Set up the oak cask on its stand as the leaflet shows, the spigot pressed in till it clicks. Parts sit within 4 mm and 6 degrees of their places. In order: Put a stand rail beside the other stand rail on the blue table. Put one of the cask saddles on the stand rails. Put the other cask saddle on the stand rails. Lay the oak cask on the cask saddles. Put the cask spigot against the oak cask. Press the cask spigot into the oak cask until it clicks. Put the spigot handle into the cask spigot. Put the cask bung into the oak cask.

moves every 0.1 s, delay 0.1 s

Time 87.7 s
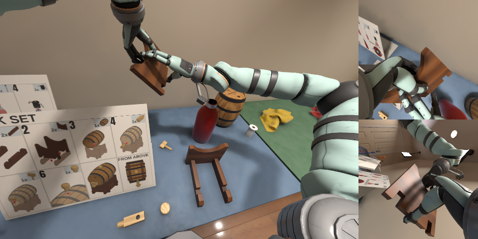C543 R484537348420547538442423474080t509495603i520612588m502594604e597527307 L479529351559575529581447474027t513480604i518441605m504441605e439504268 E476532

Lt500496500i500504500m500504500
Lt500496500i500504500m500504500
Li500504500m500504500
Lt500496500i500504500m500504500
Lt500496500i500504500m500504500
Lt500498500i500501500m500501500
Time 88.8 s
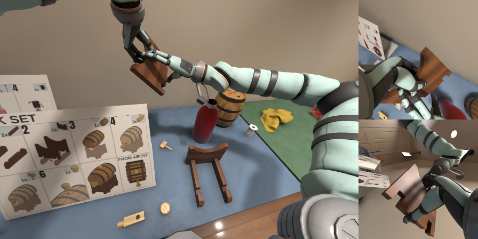C543 R484537348420547538442423474080t509495603i520612588m502594604e597527307 L479529351559575529581447474011t513472604i517448605m504448605e439504268 E476532

hold
hold
Rt499509502m500490502
Rt501500500m500500501
R505496496t500501500i500499501m500499500
R514490491t500501500i500497503m500499500
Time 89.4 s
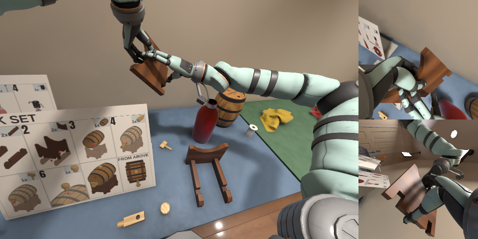C543 R484537348420547538442423474080t509494603i520612588m502595604e597527307 L479529351559575529581447474011t513472604i518449605m504448605e439504268 E476532

R520486488i500496504
R520487488i500495504
R513491491t501492498i499494505m501504497
R504495496t502488496i498494504m501506495
Rt503488496i498494504m501505496
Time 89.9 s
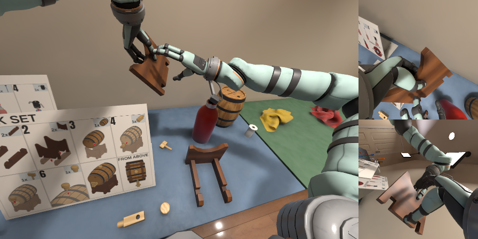C543 R493532344420547538442423474080t509494603i520607593m502595603e604524300 L479528351559575529581447474011t513472604i518449605m504448605e438504268 E476532

R499499499t502491496i498495503
hold
B497500497
Rt501498499i500499501 B488499487
B475498474
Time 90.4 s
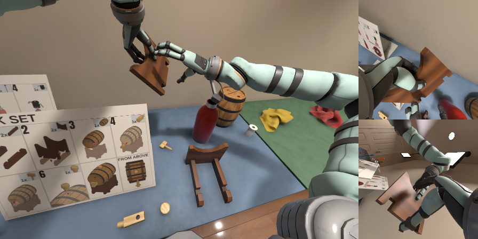C543 R493532344420547538442423474080t512481598i518600598m503600599e605524298 L479529351559575529581447474011t513472604i518449605m504448605e439504267 E476532

R503496494501500500500 B463498462
B452498451
B444497443
B440497438
B439498437
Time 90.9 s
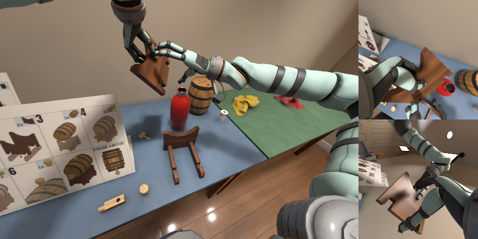C543 R494532343420547538442423473080t513479598i518599598m503600599e605523298 L479528350559576529581448473011t513472604i518449605m504448605e438504267 E476532

B440498438
B444498442
B451498449
B460498459
B472499471
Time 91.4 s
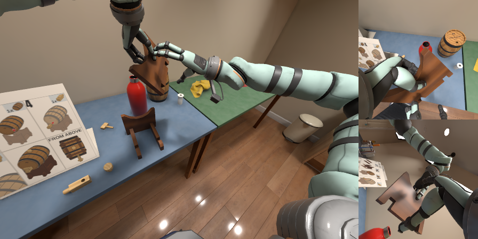C543 R493532344420547538442423473080t513479598i518599598m503600599e603524300 L478528351559576529581448474011t513472604i518449605m504448605e437505269 E476532

B485499484
R496500502
hold
hold
hold
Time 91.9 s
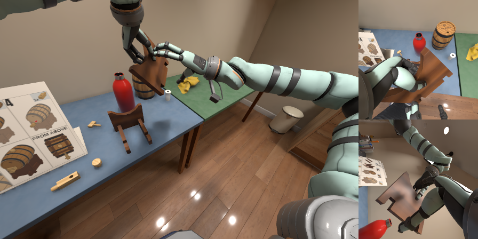C543 R493532345420547538442423474080t513479598i518599598m503600599e604524300 L478529352559575529581447474011t513472604i518449605m504448605e439505268 E476532

hold
hold
L498498498
hold
hold
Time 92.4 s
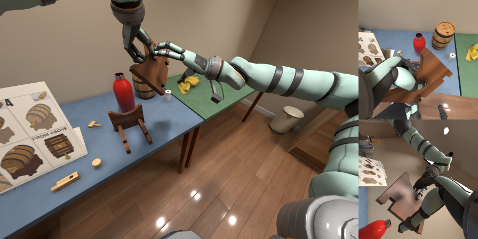C543 R493532344420547538442423473080t513479598i518599598m503600599e604524300 L479528351559575529581448474011t513472604i518449605m504448605e438505268 E476532

hold
L494506494500504502500
L487515492499509503500
L477519491498512505500
L469521490498514508500t502486495i499510496
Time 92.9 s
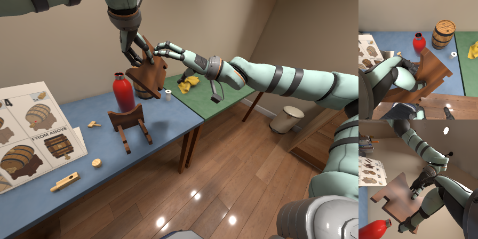C543 R493532344420547538442423474080t513479598i518599598m503600599e604524299 L476532350559577525580449469011t513472604i518449605m504448605e433506268 E476532

L468523489498515509500
L472525488498515510500
L479528488499515511500
L486532489499514512500
L493537490499513513500
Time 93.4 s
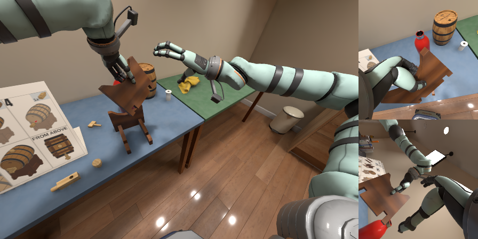C543 R493532344420547538442423474080t513479598i518599598m503600599e605524299 L461547344548587507576462448011t513472604i517449605m504448605e417511266 E476532

L499541491500514513500
L505543491501514513500
L509542492501513513500
L511539493501512513500
L511536493502512513500
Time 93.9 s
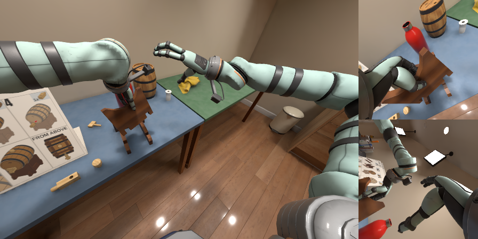C543 R493532344420547538442423474080t513479598i518599598m503600599e605524299 L461571340525597498568481429011t513472604i517449605m504448605e414520268 E476532

L511529494503512512500
L509522496502511511500
L505514497502509509500
L503506498502506506500
L500501498501503503500
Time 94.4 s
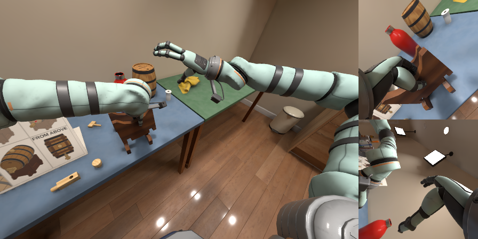C543 R493532344420547538442423474080t513479598i518599598m503600599e605524299 L465587338503600499553498415011t513472604i517449605m504449605e419526272 E476532

hold
hold
L500498498
L499498498500500501500
L496500498500500503500
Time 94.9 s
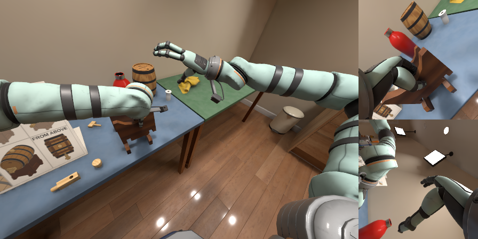C543 R493532344420547538442423474080t513479598i518599598m503600599e605524299 L465587338500600500551500414011t513472604i517449605m504449605e419527272 E476532

L493503497499500504500
L493505497499500503500
L495507497499500502500
L497509498
L499508499
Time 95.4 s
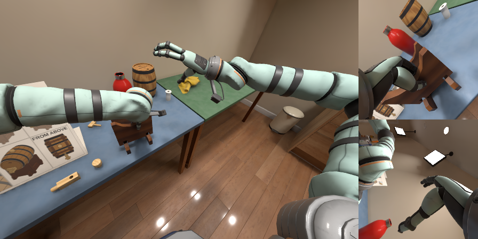C543 R493532344420547538442423474080t513479598i518599598m503600599e605524299 L462591337495600498551501414011t513472604i517449605m504449605e419528273 E476532

L500504499
hold
hold
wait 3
L500497499t500486496m500506497
hold
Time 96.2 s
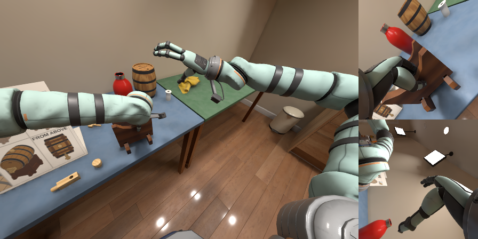C543 R493532344420547538442423474080t513479598i518599598m503600599e605524299 L462593337495600498551501414011t513472604i517449605m504449605e419529273 E476532

hold
hold
L499501499
L498503499
L499504499
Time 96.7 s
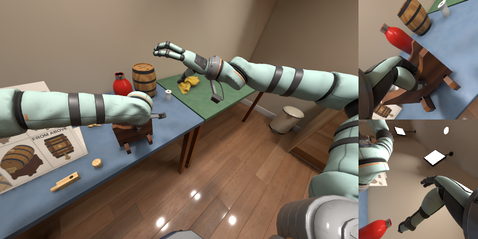C543 R493532344420547538442423474080t513479598i518599598m503600599e605524299 L462594338495600498551501414011t513473605i517449605m503449605e419530273 E476532

L499504498
L499505498
L499508498
L499509499
L499511499
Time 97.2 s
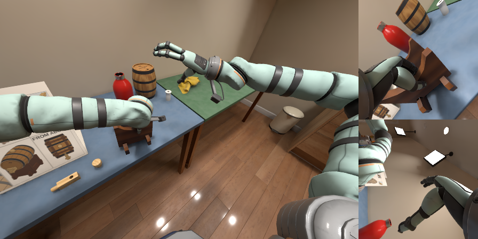C543 R493532344420547538442423474080t513479598i518599598m503600599e604524299 L462597338495600499551501414011t512473605i517450604m503449604e419532274 E476532

Lt502485494i500508497
hold
L499502498
hold
L499501498
L499497499
L500493499
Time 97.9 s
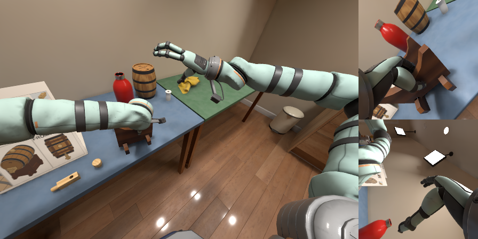C543 R493532344420547538442423474080t513479598i518599598m503600599e604524299 L462599338495600499551501414011t512473604i517450604m503449604e419533274 E476532

L500493499
hold
hold
hold
L499497498501500499500
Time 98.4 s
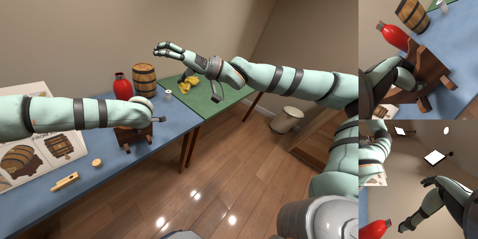C543 R493532344420547538442423474080t513479598i518599598m503600599e605524299 L463598338495600498551501414011t512473604i517450604m503449604e419532274 E476532

L498497498501499498500
L498496499500499498500
L498496498500499498500
L498497498500499498500
L498497498500500498500
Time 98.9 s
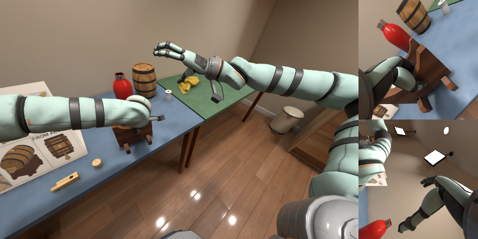C543 R493532344420547538442423474080t513479598i518599598m503600599e605524299 L462597338498600499552500415011t512473604i517450604m503449604e418532273 E476532

L499499498501500498500
L499501499
L499502499
L500503498
L500505498
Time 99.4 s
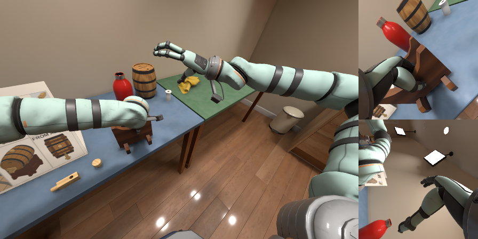C543 R493532344420547538442423474080t513479598i518599598m503600599e605524299 L462598338500600499552499415011t512473604i517450604m503449604e417533273 E476532

L499506499
L499506499
L500506498
L500504498
hold
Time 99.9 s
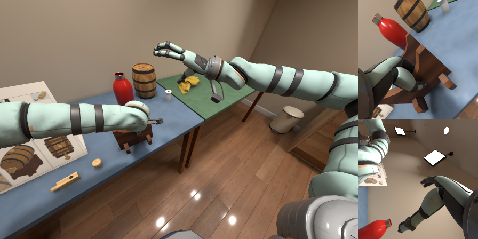C543 R493532344420547538442423474080t513479598i518599598m503600599e605524299 L462602338500600499552499415011t512473604i517450604m503449604e417535273 E476532

hold
L499495499
L499493499
L500494499
hold
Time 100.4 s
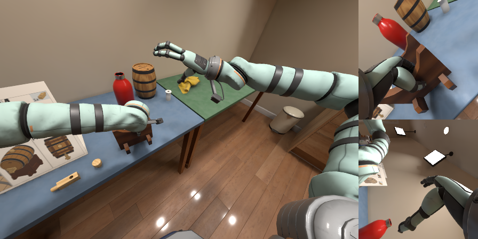C543 R493532344420547538442423474080t513479598i518599598m503600599e605524299 L461601338500600499552499415011t512473604i517450604m503449604e417535273 E476532

hold
hold
L500494499
L500491499
L499490498500500501500
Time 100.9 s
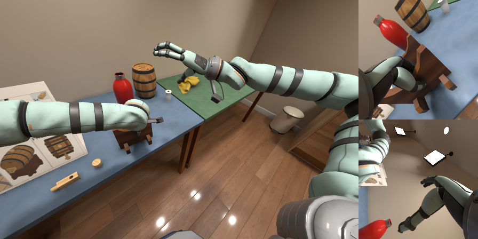C543 R493532344420547538442423474080t513479598i518599598m503600599e605524299 L462600338500600499552499415011t512473604i517450604m503449604e417535273 E476532

L499491498
L500493499
L500495499
L500499499
L499502499
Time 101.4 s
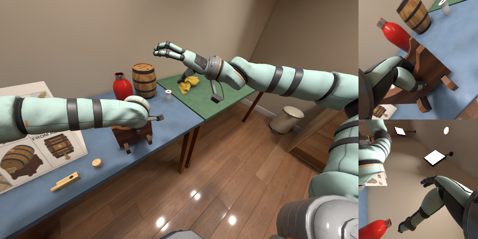C543 R493532344420547538442423474080t513479598i518599598m503600599e605524299 L462597338499600499552500415011t512473604i517450604m503449604e417533273 E476532

L499505498
L500506498
L500507498
L500508499
hold
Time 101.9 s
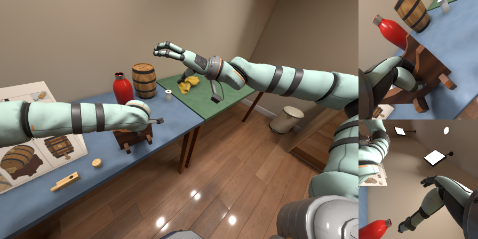C543 R493532344420547538442423474080t513479598i518599598m503600599e605524299 L462602338499600499552500415011t512473604i517450604m503449604e417535273 E476532

L499500498
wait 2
Lt502488497i500506499m500504499
Lt501496499i500502499m500501499
Lt500501500i500499500m500499500
Lt500501500m500499500
Lt500502500i500498500m500498500
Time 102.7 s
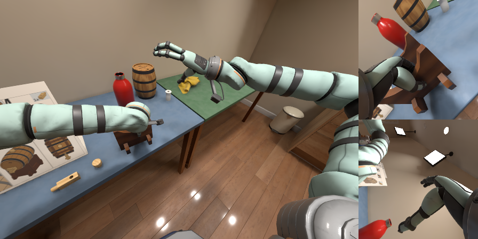C543 R493532344420547538442423474080t513479598i518599598m503600599e605524299 L462602338499600499552500415014t513474604i517448605m503448605e417536274 E476532

Lt500502500i500498500m500497500
Lt500506500i500494500m500494500
Lt500509500i500491500m500490500
hold
Li500494500
Li500497501m500498501
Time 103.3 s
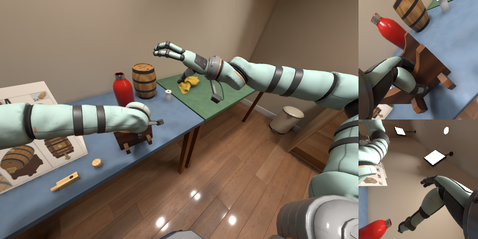C543 R493532344420547538442423474080t513479598i518599598m503600599e605524299 L462603338499600499552500415031t512483604i517440605m503439605e417536274 E476532

hold
L500497499
L500488499
L500478499
L500469498
